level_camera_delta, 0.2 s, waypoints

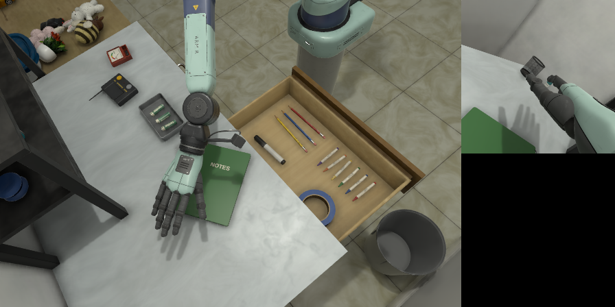R -194 731 224, -20 90 -38, -26 -42 -87, 40, tips 70 91 82, 27 141 99, 4 150 106, -16 138 104, -37 117 93. Camera 940, -11 89 44, 99 12 0

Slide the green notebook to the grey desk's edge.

R500500500500500500492t490510495i499498502m501502498r500502499l497503496
